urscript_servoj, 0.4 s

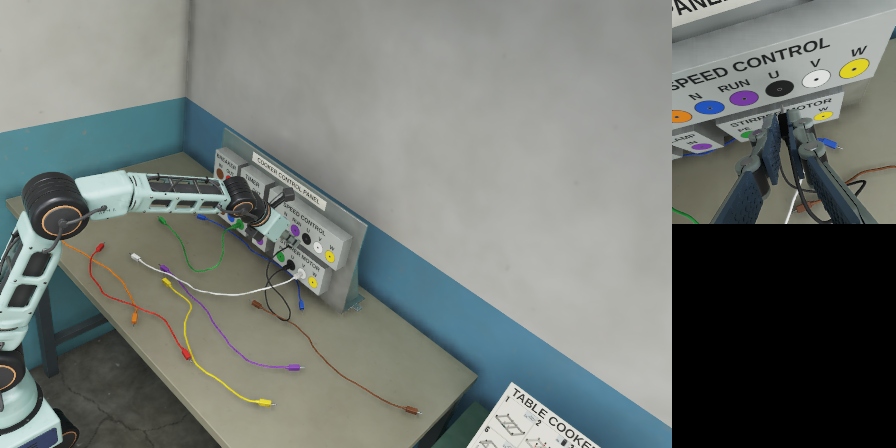R joints 18 17 6 87 14 33 -23, 698 -119 208, 70 -1 -71, 0 -100 1, 10. Torso joints 150. Base. Camera -176 -845 1072, 68 47 -57, 66 -72 20
servoj([0.3206, 0.2960, 0.0976, 1.5226, 0.2462, 0.5709, -0.3927])
rq_move(236)
set_torso([0.150])
set_base([0.000, 0.000, 0.0000])

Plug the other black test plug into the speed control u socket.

servoj([0.3173, 0.3111, 0.0981, 1.5075, 0.2448, 0.5636, -0.3905])
rq_move(254)
set_base([0.000, 0.000, 0.0002])
